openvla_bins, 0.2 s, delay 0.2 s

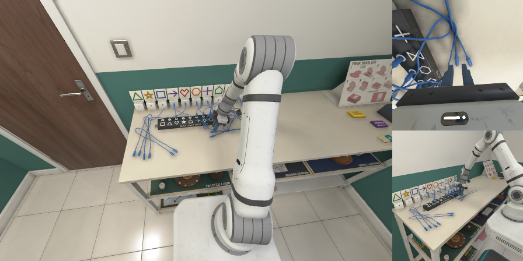R 109 -19 852, -26 64 72, 7 76 -65, 19. Base. Camera 687, 0 -65 -76

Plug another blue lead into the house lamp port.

120 134 134 128 130 130 44 128 128 128
